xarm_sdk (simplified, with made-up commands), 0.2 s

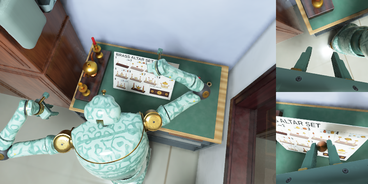R 434 -339 324, 48 -6 -88, -10 -99 1, 23. L 331 298 267, 14 -26 -95, -88 -48 0, 47. Base. Camera -107 -131 1444, 34 -6 -94, -23 -97 -2
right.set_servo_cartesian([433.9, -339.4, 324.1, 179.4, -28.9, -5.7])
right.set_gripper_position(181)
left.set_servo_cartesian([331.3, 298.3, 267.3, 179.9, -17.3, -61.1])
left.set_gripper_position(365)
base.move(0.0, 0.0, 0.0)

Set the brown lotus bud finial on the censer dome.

right.set_servo_cartesian([461.1, -290.7, 323.1, 180.0, -29.4, -5.7])
right.set_gripper_position(3)
left.set_servo_cartesian([331.2, 298.4, 267.3, 179.8, -17.4, -61.1])
base.move(-0.1, 0.0, 0.0)
